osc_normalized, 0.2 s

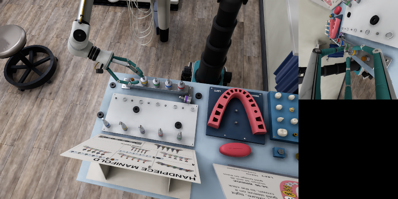R 426 -363 82, 5 85 -52, -24 -49 -84, 37, tips 0 -24 198, 22 11 199, -23 13 199. Base. Camera 905 -146 868, -42 -17 -89, -22 97 -8

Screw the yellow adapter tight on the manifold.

[-0.001, 0.005, 0.085, -0.141, -0.479, 0.325, 0.56, 0.000, -0.004, 0.008, 0.001, 0.006, 0.001, 0.000, 0.000, 0.000, 0.000, 0.000, 0.000]
